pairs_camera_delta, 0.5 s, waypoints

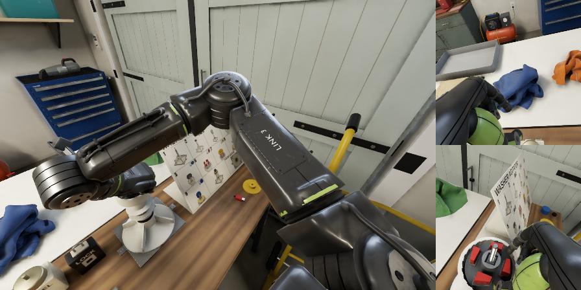R -227 120 467, -28 62 73, 64 -45 62, 27, tips 15 17 124, 15 75 126, 6 43 73, -10 40 63, -22 39 57. L -487 190 314, 10 58 81, 95 19 -25, 18, tips 15 -23 124, 15 -70 126, 6 -43 74, -10 -41 66, -22 -39 60. Base. Head -37 35. Camera 1401, 0 -81 -58

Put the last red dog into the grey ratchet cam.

R: position x=+1 y=-15 z=-10 rotation rx=+0.0 ry=-2.9 rz=-1.6 grip=+1 thumb thumb_x=+0 thumb_y=+0 thumb_z=+0 index index_x=+0 index_y=+2 index_z=+0 middle middle_x=+0 middle_y=+1 middle_z=+0 ring ring_x=+0 ring_y=+0 ring_z=+3 little little_x=+0 little_y=+0 little_z=+3 | L: position x=+0 y=+0 z=+0 grip=+1 thumb thumb_x=+0 thumb_y=+0 thumb_z=+0 index index_x=+0 index_y=+0 index_z=+0 middle middle_x=+0 middle_y=+0 middle_z=+0 ring ring_x=+0 ring_y=+0 ring_z=+0 little little_x=+0 little_y=+0 little_z=+0
